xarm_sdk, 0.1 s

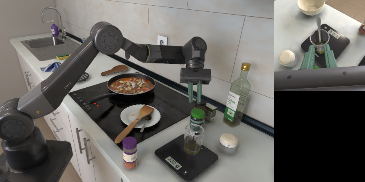R 202 -634 189, -77 0 -64, 0 100 0, 18. Camera -466 -513 573, 87 12 -47, 14 -99 -1
arm.set_servo_cartesian([202.0, -634.3, 189.2, 179.7, -49.9, -179.7])
arm.set_gripper_position(143)

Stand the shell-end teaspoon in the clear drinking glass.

finish()
